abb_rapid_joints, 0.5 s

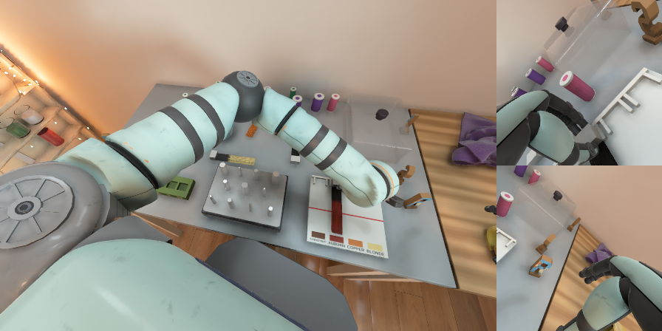R joints 10 65 6 140 86 -107 79, 391 -316 957, 0 0 -100, 100 0 0, 81, tips 13 -10 103, 18 89 104, 3 90 105. L joints 90 15 -92 94 82 -108 154, 450 -60 835, -2 1 -100, -97 -25 1, 19, tips 13 -22 105, 17 -54 105, 3 -54 105. Torso joints 234. Base. Head 28 52. Camera 127 33 1343, 43 29 -86, 47 -88 -7
T_ROB_R: MoveAbsJ [10.1,65.2,5.7,140.4,85.5,-107.0,78.8], vmax, fine, tool0;
T_ROB_R: g_MoveTo 80.6;
T_ROB_R: Set_thumb [12.6,-10.3,103.3];
T_ROB_R: Set_index [17.8,89.0,104.3];
T_ROB_R: Set_middle [3.4,89.6,105.3];
T_ROB_L: MoveAbsJ [89.8,15.1,-92.5,94.0,81.6,-108.1,154.0], vmax, fine, tool0;
T_ROB_L: g_MoveTo 19.2;
T_ROB_L: Set_thumb [12.6,-22.1,104.5];
T_ROB_L: Set_index [17.5,-53.7,105.0];
T_ROB_L: Set_middle [3.1,-54.0,105.0];
Set_torso [234.2];
Set_base [0.0,0.0,0.0];
Set_head [28.1,52.1];

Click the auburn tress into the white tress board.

T_ROB_L: MoveAbsJ [89.8,15.0,-92.5,94.0,81.5,-108.1,153.9], vmax, fine, tool0;
T_ROB_L: g_MoveTo 37.3;
T_ROB_L: Set_thumb [13.4,-11.6,104.6];
T_ROB_L: Set_index [17.5,-64.7,105.1];
T_ROB_L: Set_middle [3.1,-64.9,105.1];
